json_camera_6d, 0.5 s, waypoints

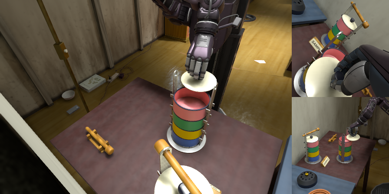R 173 -72 526, 7 74 67, -40 64 -66, 15, tips 12 25 104, 17 51 106, 3 54 105, -10 46 102, -23 48 92. Base. Camera 564, -7 -74 -67
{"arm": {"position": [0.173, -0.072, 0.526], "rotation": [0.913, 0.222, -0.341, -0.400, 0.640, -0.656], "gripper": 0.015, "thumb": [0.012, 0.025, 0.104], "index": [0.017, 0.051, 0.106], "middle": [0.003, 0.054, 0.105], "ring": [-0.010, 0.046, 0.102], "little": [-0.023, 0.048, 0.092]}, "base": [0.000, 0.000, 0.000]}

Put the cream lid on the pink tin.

{"arm": {"position": [0.172, -0.063, 0.518], "rotation": [0.905, 0.232, -0.358, -0.419, 0.632, -0.652], "gripper": 0.001, "thumb": [0.014, 0.041, 0.099], "index": [0.017, 0.039, 0.102], "middle": [0.003, 0.048, 0.103], "ring": [-0.010, 0.047, 0.102], "little": [-0.023, 0.048, 0.092]}, "base": [0.000, 0.000, 0.000]}
